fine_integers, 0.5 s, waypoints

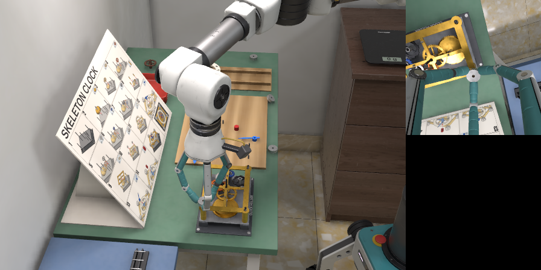R 662 135 82, 3 1 -100, 88 47 3, 18, tips 0 -14 198, 12 8 198, -14 9 199. Base. Camera 770 931 946, -10 -76 -65, -99 15 -2
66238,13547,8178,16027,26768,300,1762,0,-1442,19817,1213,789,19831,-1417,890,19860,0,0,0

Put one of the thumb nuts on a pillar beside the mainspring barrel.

66257,13501,7302,15951,26813,291,255,-100,-16,19381,-1075,-240,18839,1144,-424,18682,-3,-4,-2
